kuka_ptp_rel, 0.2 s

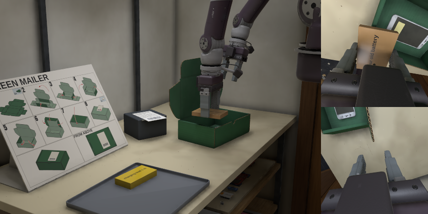R joints 7 44 30 67 26 40 -118, 548 -188 180, 8 27 -96, 100 -1 8, 44. L joints -11 45 23 96 -2 16 23, 432 115 119, -1 1 -100, 18 -98 -1, 69. Torso joints 874. Base. Camera -277 1191 455, 63 -74 -24, -76 -65 0

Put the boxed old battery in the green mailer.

L: PTP_REL {A1 -6.21, A2 3.43, A3 -2.45, A4 -5.74, A5 -0.83, A6 4.70, A7 3.17}
L: GRIP(59.1)
